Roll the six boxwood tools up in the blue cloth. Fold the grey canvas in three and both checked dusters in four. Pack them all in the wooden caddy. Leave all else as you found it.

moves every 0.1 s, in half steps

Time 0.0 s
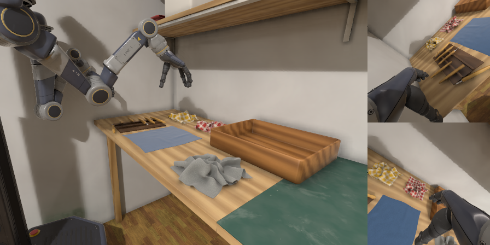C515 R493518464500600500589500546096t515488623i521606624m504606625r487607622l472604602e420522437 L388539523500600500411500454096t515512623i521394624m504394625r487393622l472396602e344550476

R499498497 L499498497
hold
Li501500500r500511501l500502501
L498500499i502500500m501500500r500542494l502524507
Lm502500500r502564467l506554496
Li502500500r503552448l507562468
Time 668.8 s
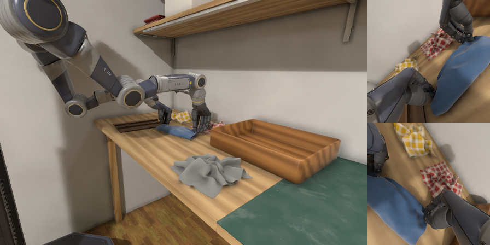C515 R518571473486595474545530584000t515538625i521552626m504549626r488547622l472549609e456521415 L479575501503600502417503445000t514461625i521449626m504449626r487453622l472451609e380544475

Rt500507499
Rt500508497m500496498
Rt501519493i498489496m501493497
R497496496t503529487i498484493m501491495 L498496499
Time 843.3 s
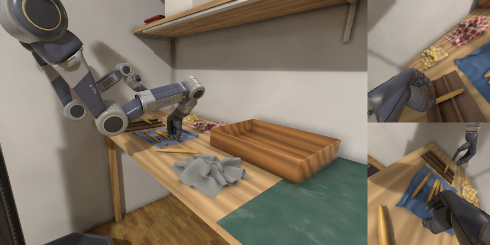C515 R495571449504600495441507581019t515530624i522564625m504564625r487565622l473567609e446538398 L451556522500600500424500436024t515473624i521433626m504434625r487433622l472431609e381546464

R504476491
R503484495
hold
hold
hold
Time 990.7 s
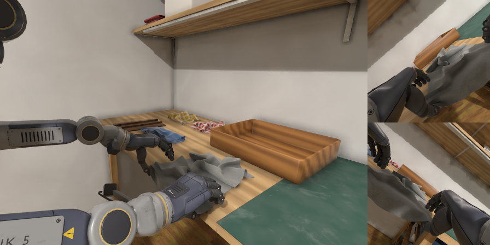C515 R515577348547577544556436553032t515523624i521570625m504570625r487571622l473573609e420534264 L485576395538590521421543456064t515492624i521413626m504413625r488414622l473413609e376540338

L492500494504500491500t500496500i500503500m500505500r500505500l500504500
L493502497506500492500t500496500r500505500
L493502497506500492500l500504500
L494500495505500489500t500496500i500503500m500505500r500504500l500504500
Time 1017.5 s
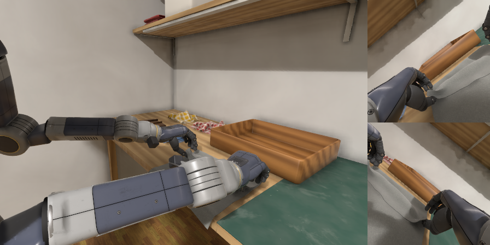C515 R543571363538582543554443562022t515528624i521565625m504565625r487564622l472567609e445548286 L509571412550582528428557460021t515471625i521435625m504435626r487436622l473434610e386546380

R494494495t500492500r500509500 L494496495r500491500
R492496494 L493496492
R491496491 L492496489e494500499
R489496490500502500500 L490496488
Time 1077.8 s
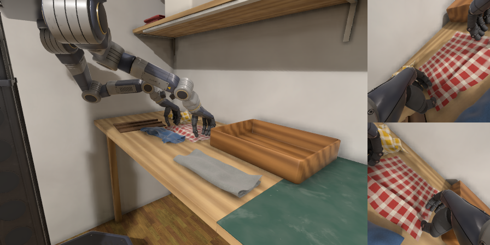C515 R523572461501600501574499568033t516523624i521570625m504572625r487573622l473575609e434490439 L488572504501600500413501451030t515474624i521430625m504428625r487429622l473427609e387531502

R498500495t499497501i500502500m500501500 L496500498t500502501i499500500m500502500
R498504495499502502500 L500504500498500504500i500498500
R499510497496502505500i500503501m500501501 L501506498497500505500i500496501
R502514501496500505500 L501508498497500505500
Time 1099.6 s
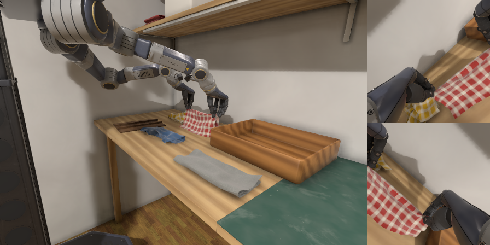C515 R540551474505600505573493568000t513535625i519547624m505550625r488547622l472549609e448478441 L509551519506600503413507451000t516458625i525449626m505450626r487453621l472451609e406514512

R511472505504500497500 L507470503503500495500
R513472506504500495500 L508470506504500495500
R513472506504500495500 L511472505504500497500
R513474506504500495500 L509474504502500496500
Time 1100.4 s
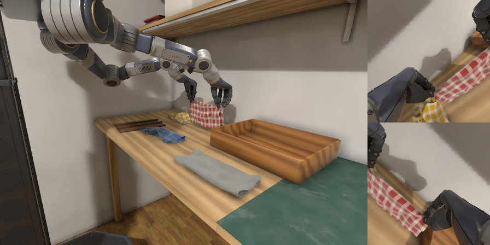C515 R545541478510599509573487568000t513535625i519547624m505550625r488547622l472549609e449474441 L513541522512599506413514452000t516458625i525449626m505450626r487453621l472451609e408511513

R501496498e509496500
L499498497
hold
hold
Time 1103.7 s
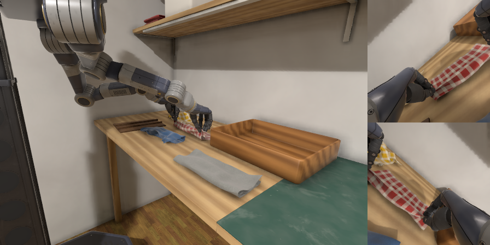C515 R522566461519597517571475566000t513535625i519547624m505550625r488547622l472549609e423500434 L490566505522597512415525453000t516453624i525453625m505449627r487453621l472451609e379535496

R482520487 L483520485i495509496
R486518489 L486518487
R489516490 L489516490500500500500
R491514491e496510494 L491514491t503483492i496511495
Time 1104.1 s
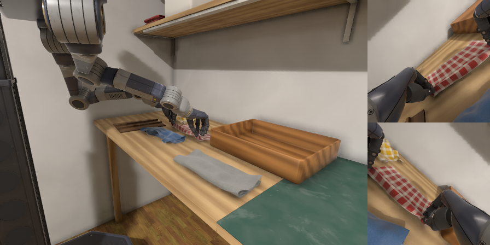C515 R519570459519597517571474566000t513535625i519547624m505550625r488547622l472549609e420504431 L487570503522597513416526453000t514450623i523452625m505449627r487453621l472451609e376538492

R491512491e495506496 L491512491
R491510491502500501500e495506496 L491508491
R493508492 L493506492
R494506495 L494504495
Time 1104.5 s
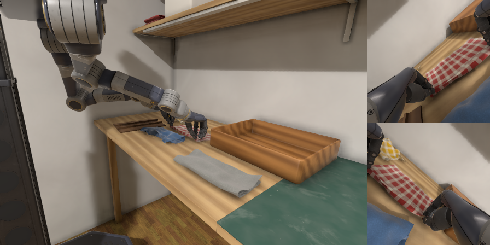C515 R518572458519597518571474566000t513535625i519547624m505550625r488547622l472549609e419505430 L486572502522597512416526453000t514450623i523453625m505449627r487453621l472451609e374539490

R494504495 L494504495m500509495
hold
hold
hold
hold
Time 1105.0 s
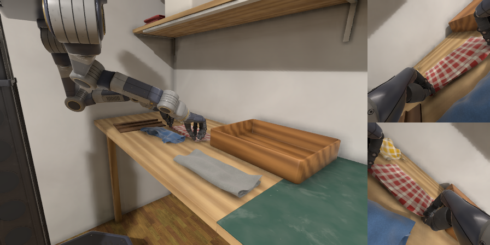C515 R517573457519597518571474566000t513535625i519547624m505550625r488547622l472549609e418506429 L485573501522597512416526453000t513449623i523453625m504450627r487453621l472451609e373539489

L499498497
Rt504520493i501494497m500498498r500503500l500502500 Lt503491496i498506497m501505497r500497501l500498500
R497498496t503510497i501503500m499503499r500507500l500505500 L497498496t502504500i498497500m500498498r500493501l500495500
Rt502502499i501509501m499507500r500509500l501507500 Lt502513502i499491501m500494499r500493500l501491500
Rt501499500i500509501m500506501r500507500l501506500 Lt502514502i499490502m500494499r501493500l500492500
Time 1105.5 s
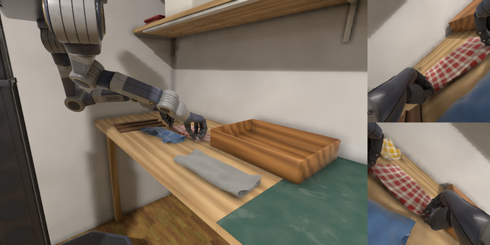C515 R516573457519597518571474566001t515538624i521554625m504555625r488554622l473555609e418506429 L485573501522597512416526453000t512450621i522450624m503446625r487447622l472444609e373539489

Ri500507500m500505501r500505500l500506500 Li500492501r500495500l500494500
R501500498i500503500m500502501
Ri500500499l499503500 Li499499500r500498500
Ri500499500m500499500
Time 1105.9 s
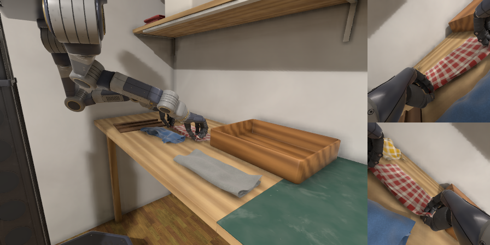C515 R517573457519597518571474566007t515536624i521558625m504558626r488558622l472559609e418506429 L485573501522597512416526453006t515463624i521443626m504442625r487442622l472440609e373539489

R499498497
R497498496t500496500i500504500m500504499r500505500l500504500 L497498496t500504500i500497500m500497500r500497500l500496500
R495496496t500494500i500505500m500506500r500506500l500506500 L495496496t500506500i500494500m500494500r500494500l500494500
R495496496499500502500i500505500 L496496494499500502500t500506500
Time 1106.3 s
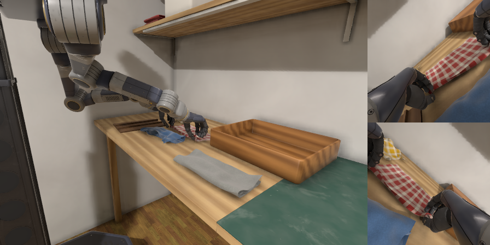C515 R516573457519597518571474566015t515532624i521562625m504562625r488562622l472564609e418506429 L484573501522597512416525453013t515467624i521439626m504439625r488438622l472436609e372539489

R495496496496500503500 L496496494498500504500
R496496494496500505500t500497500i500503500m500503500r500503500l500503500 L495494496497500505500t500503500i500497500m500498500r500498500l500498500
R496494494496500505500t500496500i500504500m500504500r500504500l500504500 L497492496497500505500t500504500i500495500m500496500r500496500l500496500
R497492496496500505500r500504500 L497492496497500505500t500504500
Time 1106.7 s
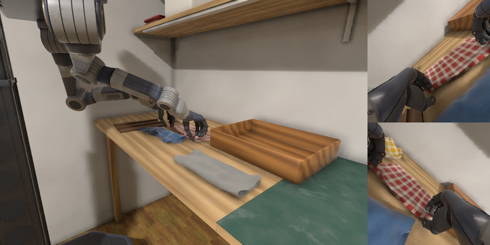C515 R515572456516598515571478566021t515529624i521565625m504565626r488565622l472568609e418502431 L483572500519598511415522452020t515471624i521435626m504435625r488435622l472433609e373539490

R499490497496500505500 L499492497497500505500
R499488497496500505500t500497500i500503500m500503500r500503500l500503500 L499488497497500507500t500503500i500498500m500497500r500497500l500497500
R501484498496500505500t500490500i500510500m500510500r500510500l500510500 L501484498497500507500t500510500i500491500m500490500r500490500l500490500
R500478500496500505500 L501478498497500505500
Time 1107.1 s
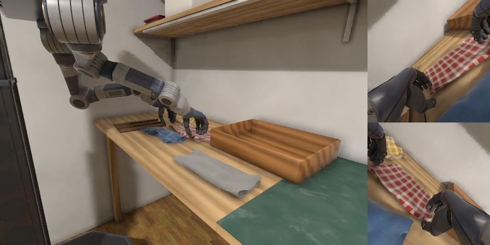C515 R515569456512599511572484567036t515522624i521573625m504573626r488573622l472575609e420497433 L483569500514599508414516452036t515478624i521428626m504427626r488427622l472425609e376537493

R500472500495500506500 L501470498497500505500
R503466499495500506500e520452519 L501464498497500505500
R503464499496500505500e517454515 L503464499497500505500
R501466498496500503500e511462510 L503466499497500505500
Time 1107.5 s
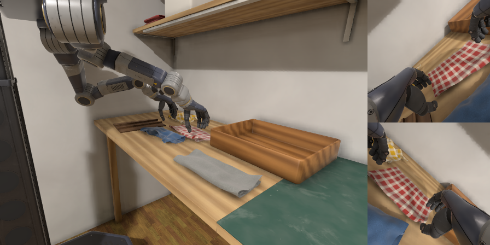C515 R515563456508599508573489568045t515517624i521577625m504577626r488578622l472579609e423488437 L484563500510599506413512452045t515483624i521424626m504423625r488423622l472421609e380534498

R501470498498500504500e512468508 L501472498497500505500
R501476498498500504500 L501478498
L501486498
hold
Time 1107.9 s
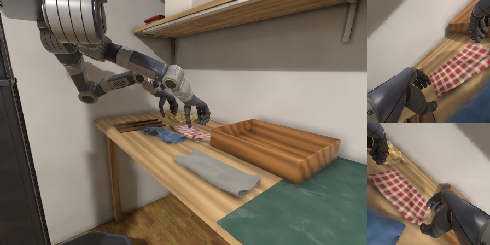C515 R516558456506600506573491568045t515517624i521577625m504577626r488578622l472579609e424482438 L484558500508600505413509451045t515483624i521424626m504423625r488423622l472421609e383532501

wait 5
R498500499
hold
hold
hold
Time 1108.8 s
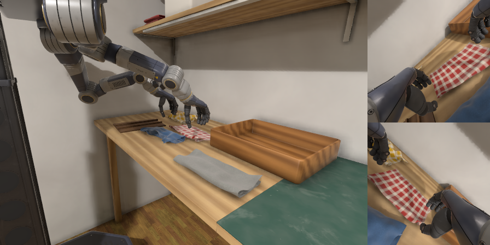C515 R515559457506600506573491568045t515517624i521577625m504577626r488578622l472579609e424483438 L484558500508600505413509451045t515483624i521424626m504423625r488423622l472421609e383532501

R500508496t500506500i500495500m500494500r500495500l500495500 L503508499t500494500i500506500m500505500r500505500l500506500
R501516494 L506518501499500502500
R501524494i500495500m500494500r500495500l500495500 L509524500i500507500m500505500r500505500e505498503
R501526494499500502500t500505500i500495500m500495500r500495500l500495500 L511526501t500496500m500505500r500505500l501504500
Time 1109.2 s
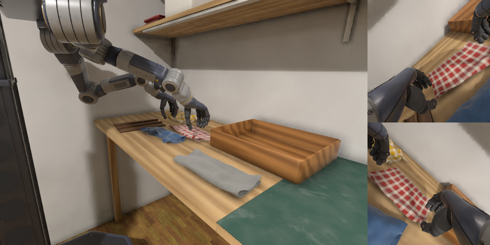C515 R515562456506600506573491568034t515522624i521572625m504571626r488573622l472574609e424486437 L485562500507600504413508451034t515478624i521430626m504428625r488427622l472427609e383532501

R501528494i500498499m500498499r500496500 L508526502500500500500i500503499m500501499
R498526495t501509498i500495499m500497499r500496500l500496500 L505526498t501492498i500506498m500503499r500504500l500503500
R498526495t500501500i500499500m500499500 L504526497t500499500i500502500m500501500l500502500
R499524497t501506499i500496500m500497500e507514499 L501526498t500494499i500504500m500503500
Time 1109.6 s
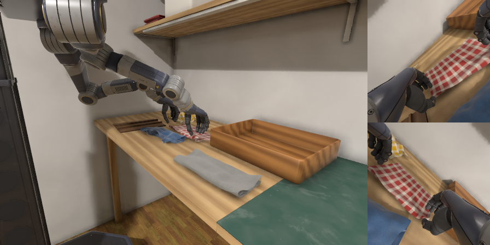C515 R515568455505600505573492568024t515529624i521567625m504568625r488568622l472570609e425490437 L487568501507600504413508452024t515472623i521435625m504431625r488432622l472430609e383533499

R501522498t500498501i500500501m500499501 L499524497501500498500t501489497i500506499m501504499
R501522498t500504500i500499500m500499500 L498522499t500499500i501500500m500501500
R499520497t500497500m500501500 L499520497501500498500t500504501i500496500
R499514497t500498500 L499514497m500499501
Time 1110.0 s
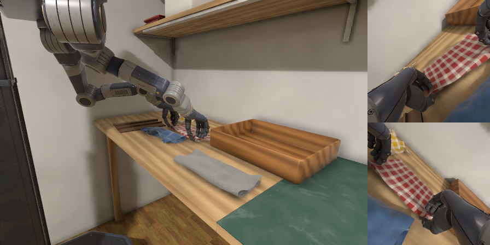C515 R515573455505600505573492568022t515530624i521566625m504566625r488568622l472569609e426494436 L487573501508600504413509452020t515469623i521436625m504433625r488433622l472431609e382535496

L499506497
hold
hold
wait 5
Rt500504500i500496500m500495500r500495500l500495500 Lt500496500i500503500m500505500r500505500l500505500
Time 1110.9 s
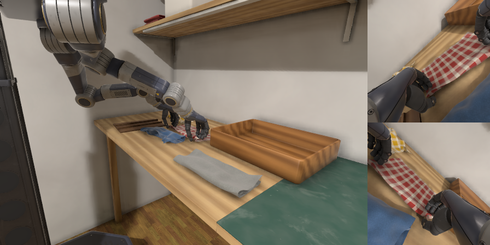C515 R515574455506600505573492568024t515527624i521566625m504567625r488568622l472569609e426494436 L486574501508600504413509452025t515473624i521433625m504433625r488433622l472431609e382536496

hold
Rm500495500r500495500l500495500 Lt500496500m500505500r500506500l500505500
Rt500503500i500496500m500495500r500495500l500495500 Lt500497500i500503500m500505500r500506500l500505500
Rt500503500m500495500r500495500l500495500 Lt500497500i500503500m500505500r500506500l500505500
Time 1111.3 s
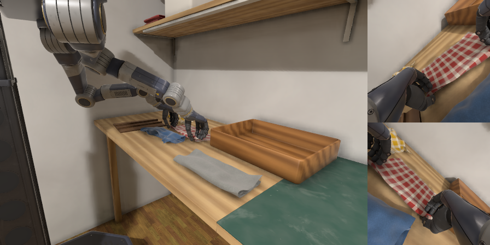C515 R515574455506600505573492568014t515532624i521561625m504560625r488561622l472562609e426494436 L486574501508600504413509452015t515468624i521437625m504440625r488440622l472438609e382536496

Rt500503500i500496500m500495500r500495500l500495500 Lt500497501i500503501m500505500r500506500l500505500
Rt500503500i500496500m500495500r500494500l500495500 Lt499497501i500503501m500505500r500506500l500505500
Rt500503500i500496500m500495500r500495500l500495500 Lt499496500i500504500m500505500r500506500l500505500
Rt499504500i500496500m500494500r500494500l500495500 Lt500494500i500506500m500505500r500506500l500505500
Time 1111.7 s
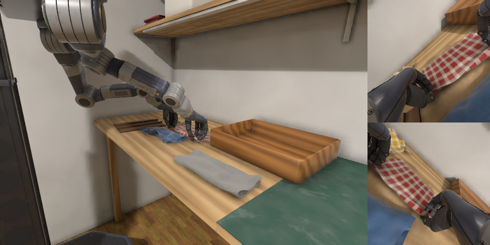C515 R515574455506600505573492568006t516535624i521557625m504555626r488555622l472557609e426494436 L486574501508600504413509452007t515465625i521440626m504445626r487447622l472443609e382536496

Ri500496500m500494499r500494500l500495500 Lt500494500i500506500m500505500r500506500l500505500
Rt500504500i500496500m500494499r500494500l500494500 Lt500494500i500506500m500505500l500506500
Rt500504500i500495500m500494500 Lt500493499i500507499m500506499
Rt500505500i500495500 Lt500492499i500507499m500505499l501503500
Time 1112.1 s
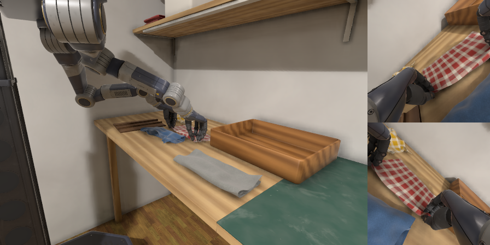C515 R515574455506600505573492568000t515537625i521553626m503549626r488548622l472550609e426494436 L486574501508600504413509452000t515461626i521447626m504449627r487453622l472450609e382536496

Rt500506500i500494499 Lt500495499i500507498
Rt500506499i500497499 Lt500491497i500505498
Rt501510497i500494498m501496498 Lt501485495i499508497m501506497
Rt501515495i499492497m501495497 Lt501481493i499510496
Rt502519493i499491496m501494496
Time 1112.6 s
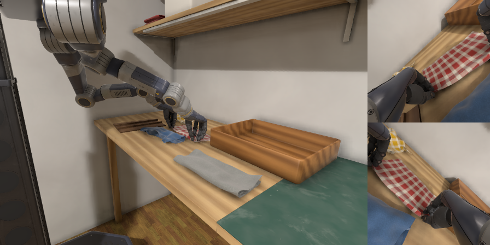C515 R515574455506600505573492568000t515537626i521550625m504549627r488547622l472549609e426494436 L487574501508600504413509452000t516460626i522447626m504450627r487453622l473451609e382536496

Lm500506497
hold
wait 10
R499494497 L501494498
R499488497 L501488498
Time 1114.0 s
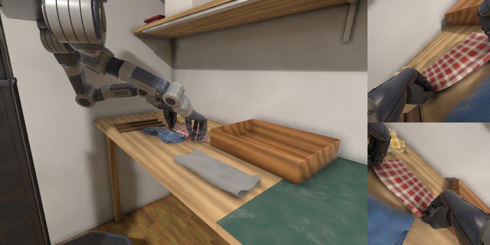C515 R515573455506600505573492568000t515537626i521550625m504548626r488547622l472549609e425494436 L487574501508600504413509452000t516459625i522447626m503451626r487453622l473451609e382535496

R501482498 L498482499
R502480496 L498480499
R499476497 L499474497e505490513
R499472497 L500470496e507488517
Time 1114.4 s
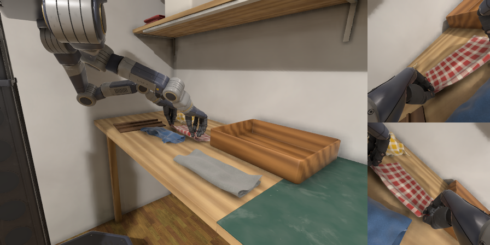C515 R516569455506600505573492568000t515537626i521550625m504548626r488547622l472549609e425491437 L486570501508600504413509452000t516459625i522447626m503451626r487453622l473451609e382534498

R499470497 L499472497
R499474497 L499476497
R499486497 L499484497
hold
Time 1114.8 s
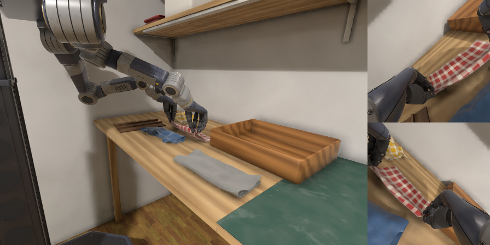C515 R515564455506600505573492568000t515537626i521550625m504548626r488547622l472549609e424488437 L486565501508600504413509452000t516459625i522447626m503451626r487453622l473451609e383533500

L501498498
hold
R501498498
R503488499e506482505 L500488500
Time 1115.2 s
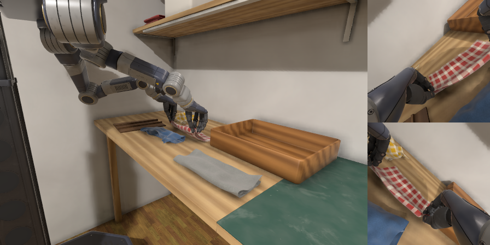C515 R516564455506600505573492568000t515537626i521550625m504548626r488547622l472549609e425488437 L487565501508600504413509452000t516459625i522447626m503451626r487453622l473451609e383533500

R504478502e508476506 L500478500499500502500
R505472503497500501500 L503470499498500504500
R507468503496500503500 L503466499498500504500
R509464504 L502464501498500504500
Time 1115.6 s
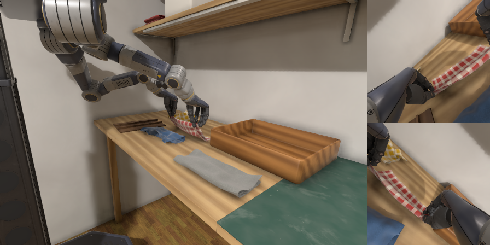C515 R517558456504600504573494568000t515537626i521550625m504548626r488547622l472549609e426481439 L487558502506600503413506451000t516459625i522447626m503451626r487453622l473451609e386530503

R507464503498500504500 L502462501498500504500
R506466501 L502462501498500504500
R504468500499500502500 L501466498
R501470498497500501500e506468501 L498468499498500504500e515478519
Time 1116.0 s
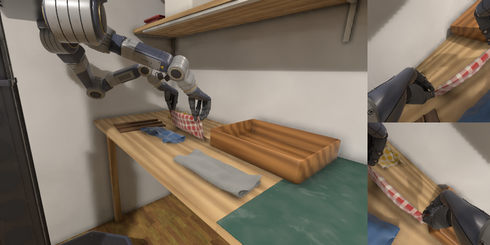C515 R518551457503600503573496568000t515537626i521550625m504548626r488547622l472549609e428475439 L487551502503600501413504451000t516459625i522447626m503451626r487453622l473451609e390526506

R499470497496500503500 L498470499
R497470496 L499470497499500502500
R497470496499500502500 L495470496499500502500
R497472496499500502500 L495472496499500502500
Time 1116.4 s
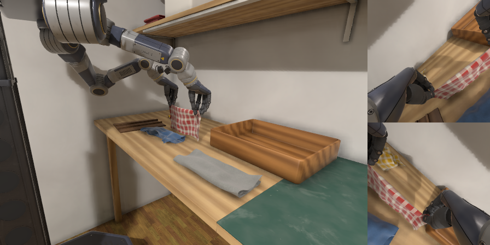C515 R518545457501600501573498568000t515537626i521550625m504548626r488547622l472549609e428469439 L487545502502600501413502451000t516459625i522447626m503451626r487453622l473451609e392523509

R498476495499500502500 L496476494
R497480496499500502500 L497480496501500503500
R499484497e500504500 L497484496
R499490497 L497490496499500502500
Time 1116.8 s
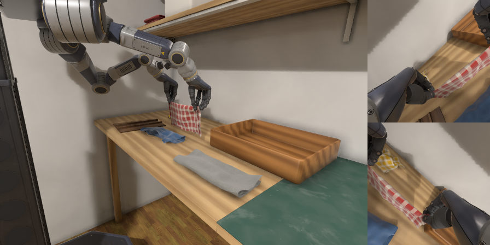C515 R518540457500600500573500568000t515537626i521550625m504548626r488547622l472549609e427467439 L486540501500600500413500451000t516459625i522447626m503451626r487453622l473451609e394520511

L499496497
hold
hold
hold
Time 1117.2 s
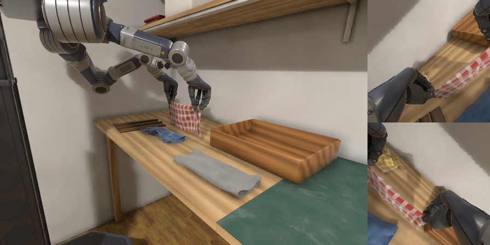C515 R517540457500600500573500568000t515537626i521550625m504548626r488547622l472549609e427467439 L486540501500600500413500451000t516459625i522447626m503451626r487453622l473451609e394520511

hold
hold
hold
hold
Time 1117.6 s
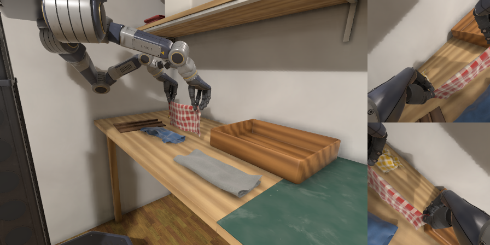C515 R517540457500600500573500568000t515537626i521550625m504548626r488547622l472549609e427467439 L486540501500600500413500451000t516459625i522447626m503451626r487453622l473451609e394520511

hold
hold
hold
hold
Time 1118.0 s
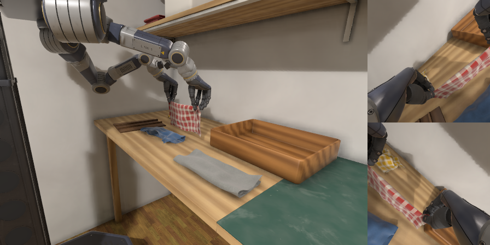C515 R517540457500600500573500568000t515537626i521550625m504548626r488547622l472549609e427467439 L486540501500600500413500451000t516459625i522447626m503451626r487453622l473451609e394520511

hold
hold
hold
hold
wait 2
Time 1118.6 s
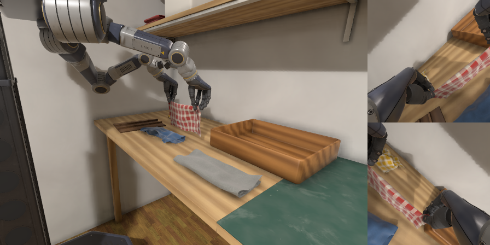C515 R517540457500600500573500568000t515537626i521550625m504548626r488547622l472549609e427467439 L486540501500600500413500451000t516459625i522447626m503451626r487453622l473451609e394520511

R496502489499500502500 L495502488
R493506483 L489504481499500502500
R492508480499500502500 L487506480
R492510485 L491508482499500502500
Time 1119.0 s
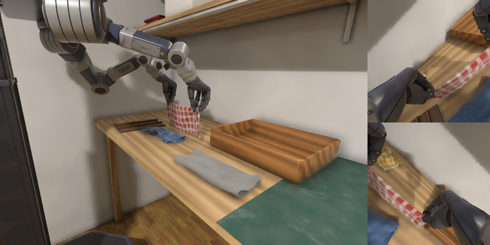C515 R516541454499600499573501568000t515537626i521550625m504548626r488547622l472549609e426468439 L484541499499600499413499451000t516459625i522447626m503451626r487453622l473451609e393521510

R499512493497500501500 L497512492498500504500
R506512501 L506514501
R516514508498500504500 L516516508499500502500
R521516512498500504500 L521516512499500502500e513492506
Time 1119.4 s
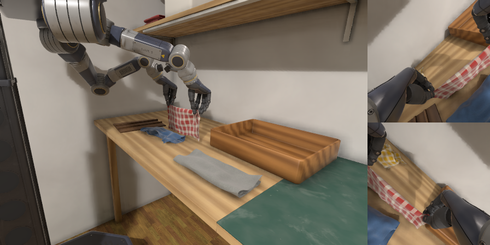C515 R518544455498600498573503568000t515537626i521550625m504548626r488547622l472549609e429470439 L485545499497600498413497451000t516459625i522447626m503451626r487453622l473451609e394522509

R522518515 L524516514498500504500
R522520515499500502500e530510506 L523518516
R523520516498500504500e537506507 L522518515499500502500
R523520516496500503500 L523522513498500504500
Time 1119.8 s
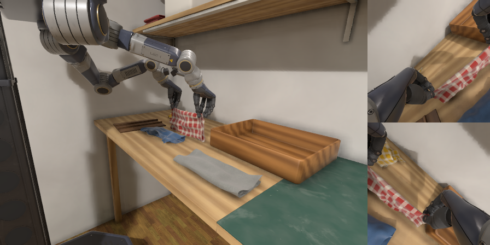C515 R523549458495600496573506568000t515537626i521550625m504548626r488547622l472549609e435472441 L491549503495600497413494451000t516459625i522447626m503451626r487453622l473451609e398521510

R524524514496500503500 L523524516498500504500
R524528514 L523526516498500504500
R525528517499500502500 L525526517498500504500
R523528516496500503500 L526526515
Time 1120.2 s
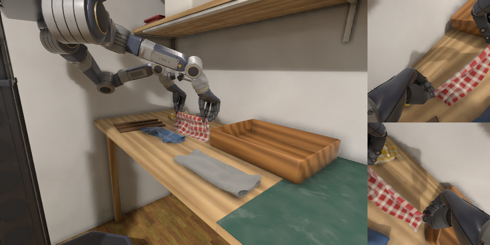C515 R528555462493600494573509568000t515537626i521550625m504548626r488547622l472549609e442476441 L496555507491600495413490452000t516459625i522447626m503451626r487453622l473451609e402520510

R523526516496500503500 L525526517499500502500
R525524517498500504500 L523526516498500504500
R526526515498500504500e541516498 L523526516498500504500
R523528516498500504500e538518496 L525526517498500504500
